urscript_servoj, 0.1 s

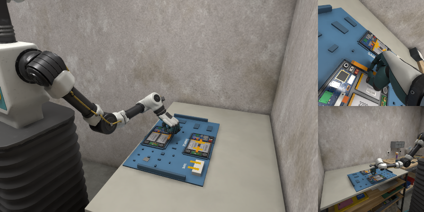R joints 28 9 64 -28 -83 78, 523 -411 36, 0 0 -100, 18 -98 0, 2, tips 17 34 107, 19 56 109, 7 45 65, -10 42 58, -22 41 52. Torso joints 458. Base. Camera -434 -900 682, 79 47 -40, 51 -86 0
servoj([0.4883, 0.1588, 1.1151, -0.4873, -1.4500, 1.3530])
rq_move(251)
set_thumb([0.017, 0.034, 0.107])
set_index([0.019, 0.056, 0.109])
set_middle([0.007, 0.045, 0.065])
set_ring([-0.010, 0.042, 0.058])
set_little([-0.022, 0.041, 0.052])
set_torso([0.458])
set_base([0.000, 0.000, 0.0000])

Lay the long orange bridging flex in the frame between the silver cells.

servoj([0.3992, 0.0900, 1.2632, -0.5516, -1.5316, 1.3565])
rq_move(255)
set_thumb([0.018, 0.044, 0.101])
set_index([0.021, 0.047, 0.102])
set_middle([0.007, 0.045, 0.064])
set_ring([-0.010, 0.042, 0.057])
set_base([0.000, 0.000, -0.0002])
